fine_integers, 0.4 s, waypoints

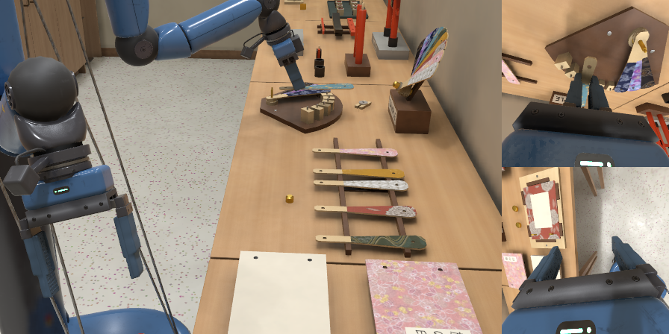R 355 -473 992, 31 -29 -91, -93 -30 -22, 94. L 433 465 916, 38 12 -92, -31 95 -1, 17. Base. Camera 679 -992 1435, -22 86 -46, 97 25 0
35461,-47318,99206,24115,-18277,6636,9400,43281,46457,91624,-4391,27038,763,1681,0,0,0

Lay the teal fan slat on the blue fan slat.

35464,-47288,99221,24109,-18272,6638,9400,38774,52593,91521,-5307,26926,1022,0,17,-16,-1
